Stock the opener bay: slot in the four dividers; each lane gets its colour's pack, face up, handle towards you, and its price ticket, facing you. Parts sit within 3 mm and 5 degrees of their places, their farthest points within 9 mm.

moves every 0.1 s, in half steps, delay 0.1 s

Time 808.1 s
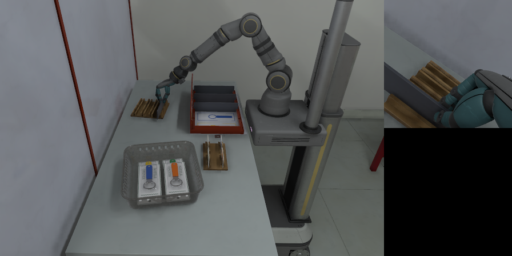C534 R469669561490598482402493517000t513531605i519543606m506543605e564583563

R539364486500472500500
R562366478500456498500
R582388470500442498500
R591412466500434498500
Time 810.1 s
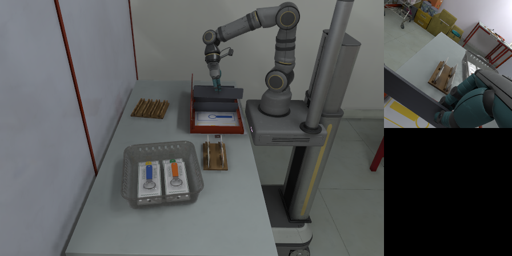C534 R533646536518598495487498401000t512531605i519542606m506544605e596571550

R501614494
R496592498500494500500
R496558500
R498530500
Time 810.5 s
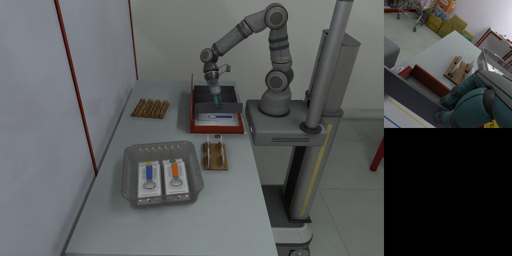C534 R533662535519598496495497400000t512531605i519542606m506544605e586572555

hold
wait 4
R498498502
R496498502
hold
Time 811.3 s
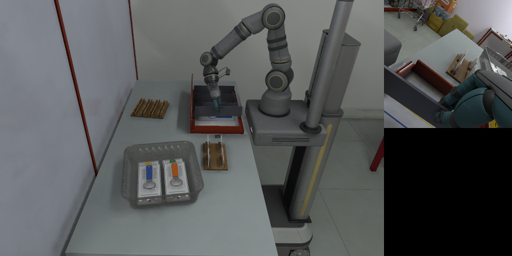C534 R533666535519598497495497400000t512531605i519542606m506544605e584573557

Rt502511497i500499499
hold
hold
R498502500502504500500
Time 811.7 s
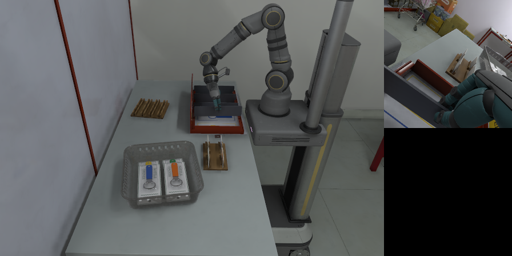C534 R533666535519598497495497400000t513531605i520543606m506544605e583573557

R494504501502506500500
R494508501502508500500
R494512501502506500500
R496516500
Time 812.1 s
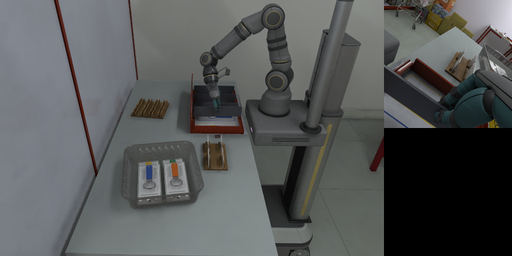C534 R533666535519598497493498400000t513531605i520543606m506544605e583573557

R498520500
R498526500
R498532500
R498536500
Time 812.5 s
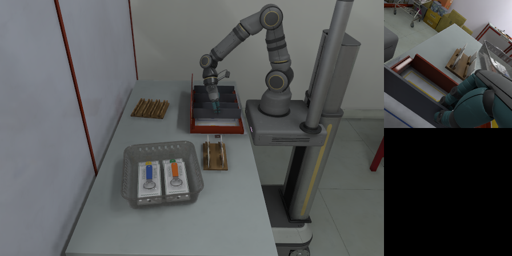C534 R532669535519598497491499400000t513531605i520543606m506544605e582573558

R500536502
R502528502
R502518502
hold
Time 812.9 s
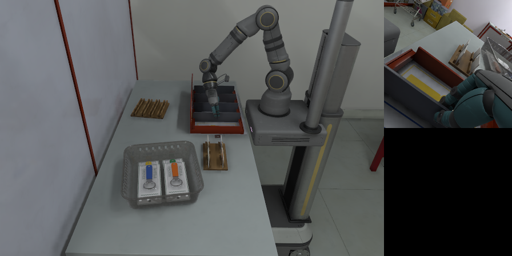C534 R532674535519598497491499400000t513531605i520543606m506544605e578575559

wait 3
R500502500t501506498i500499500m499498499
R500500500t500501500i500501500m500499500
R500498500t500499500m500501500
R500492502t500498500i500502501m500502500
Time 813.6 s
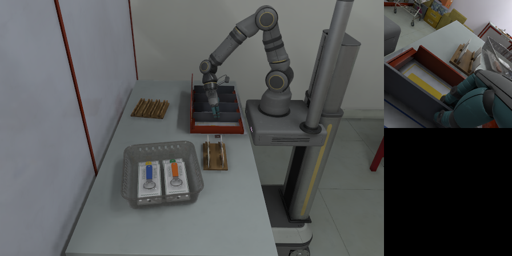C534 R532675535519598497491499400000t513530605i520543606m506544605e578575560

R500476502t500498500i500504501m500503500
R500460502t500498500m500503500
R500446500t500495500i500511501m500507500
R498444500t500497500i500511501
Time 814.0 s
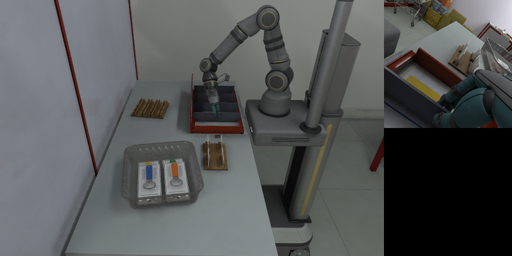C534 R532672535519598497491499400006t512528605i520546606m506547605e580574559

R498458500t500499500i500506499
R498476502i500501498
hold
hold
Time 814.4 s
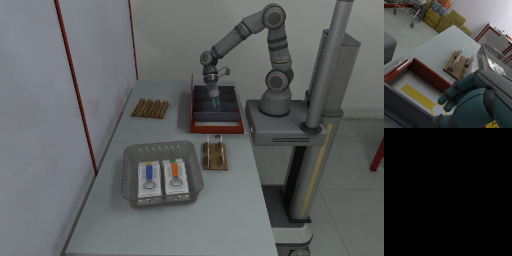C534 R532665535519598497491499400015t512525605i520553606m506552605e584573556

Rt500501499
hold
B500502500
B499509500
B497518500
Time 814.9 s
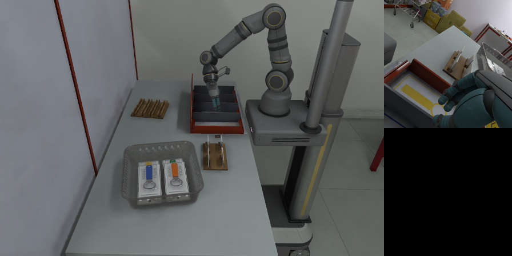C534 R532665535519598497491499400014t512526604i520553605m506552605e584573556

B496529500
B495539500
B494548500
B493555500
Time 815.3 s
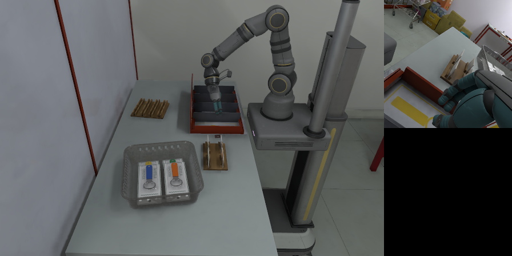C534 R533665525519598497491499400014t512526604i520553605m506552605e585573546

B492561500
B491566499
B490571499
B490573500
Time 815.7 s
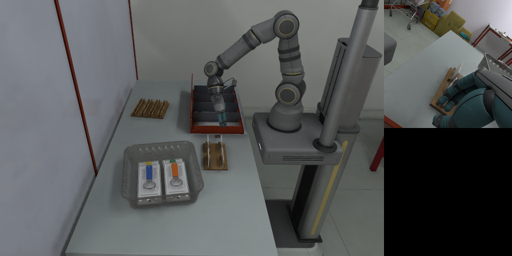C534 R536665501519598497491499400014t512526604i520553605m506552605e588573522

B491574500
B491573500
B491572500
B491568500
